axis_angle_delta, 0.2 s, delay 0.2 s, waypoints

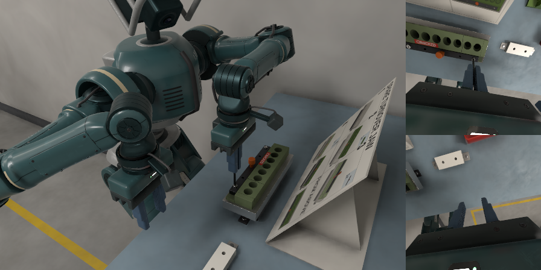R 311 -371 159, -1 0 -100, 1 -100 0, 38. L 369 -156 145, -1 2 -100, -2 -100 -2, 5. Base. Camera 629 -627 586, -49 68 -55, 83 55 -6

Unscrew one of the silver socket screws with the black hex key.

right position: 0.0 0.0 0.0; rotation: 0.89 -0.06 0.46 0.4
left position: 0.0 0.1 0.0; rotation: -0.02 0.01 -1.00 28.3; gripper: 0.0
base: 0.0 0.0 0.0
